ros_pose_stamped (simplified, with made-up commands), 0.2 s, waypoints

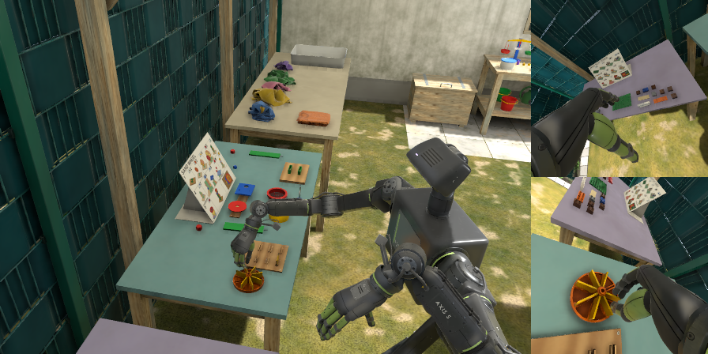R 569 -324 75, 0 1 -100, 69 72 1, 12, tips 15 33 124, 23 60 125, 6 60 125, -10 41 63, -22 39 57. L 393 340 471, 0 0 -100, -100 0 0, 96, tips 15 12 123, 21 -106 124, 4 -106 125, -13 -107 122, -28 -104 102. Base. Camera 679 1007 1282, -12 -85 -52, -99 12 2
right_pose: {position: {x: 0.5690, y: -0.3237, z: 0.0751}, orientation: {x: -0.373, y: -0.928, z: -0.004, w: 0.002}}
right_gripper: {position: 0.0120}
right_thumb: {thumb_x: 0.0147, thumb_y: 0.0334, thumb_z: 0.1242}
right_index: {index_x: 0.0233, index_y: 0.0604, index_z: 0.1252}
right_middle: {middle_x: 0.0064, middle_y: 0.0605, middle_z: 0.1249}
right_ring: {ring_x: -0.0103, ring_y: 0.0412, ring_z: 0.0632}
right_little: {little_x: -0.0220, little_y: 0.0395, little_z: 0.0567}
left_pose: {position: {x: 0.3929, y: 0.3404, z: 0.4706}, orientation: {x: 0.707, y: -0.707, z: 0.000, w: 0.002}}
left_gripper: {position: 0.0960}
left_thumb: {thumb_x: 0.0151, thumb_y: 0.0120, thumb_z: 0.1231}
left_index: {index_x: 0.0211, index_y: -0.1057, index_z: 0.1242}
left_middle: {middle_x: 0.0040, middle_y: -0.1062, middle_z: 0.1253}
left_ring: {ring_x: -0.0125, ring_y: -0.1069, ring_z: 0.1215}
left_little: {little_x: -0.0281, little_y: -0.1044, little_z: 0.1022}
base: {forward: 0.0000, left: 0.0000, turn_left: 0.000}

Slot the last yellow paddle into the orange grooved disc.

right_pose: {position: {x: 0.5396, y: -0.3358, z: 0.0801}, orientation: {x: -0.478, y: -0.878, z: -0.004, w: 0.002}}
right_gripper: {position: 0.0122}
right_thumb: {thumb_x: 0.0146, thumb_y: 0.0332, thumb_z: 0.1243}
right_index: {index_x: 0.0233, index_y: 0.0600, index_z: 0.1253}
right_middle: {middle_x: 0.0067, middle_y: 0.0600, middle_z: 0.1250}
right_ring: {ring_x: -0.0103, ring_y: 0.0412, ring_z: 0.0652}
right_little: {little_x: -0.0216, little_y: 0.0395, little_z: 0.0582}
left_pose: {position: {x: 0.3924, y: 0.3401, z: 0.4709}, orientation: {x: 0.707, y: -0.707, z: 0.000, w: 0.001}}
base: {forward: -0.0001, left: -0.0002, turn_left: 0.000}
